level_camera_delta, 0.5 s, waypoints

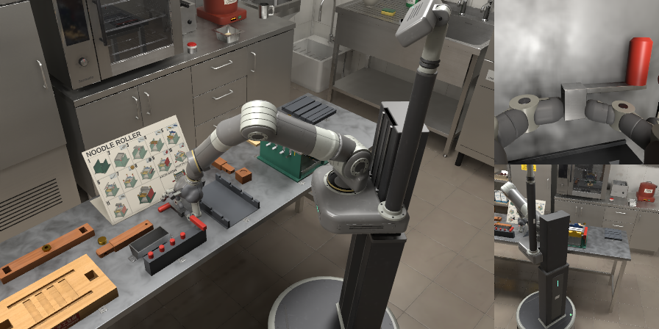R -241 1254 1398, -27 96 10, -64 -26 73, 19, tips 0 -24 158, 30 94 176, 0 18 160, -30 95 176. Base. Camera 2115, 0 59 81, 100 -1 0

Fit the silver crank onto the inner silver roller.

R522500484500494501485t500506497i500500500m500491496r500500500 B500500500
